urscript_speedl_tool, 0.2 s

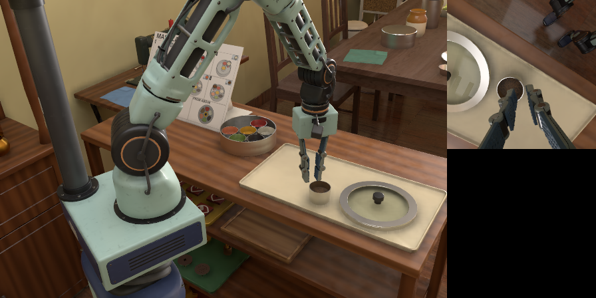R 189 671 980, 0 100 0, -99 0 -16, 20. Base. Camera 1617, -3 51 86, 100 6 0

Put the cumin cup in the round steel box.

speedl(in_tool([0.001, 0.005, 0.069, 0.00, 0.00, 0.00]), a=5)
rq_move(218)
set_base([0.000, 0.000, 0.00])
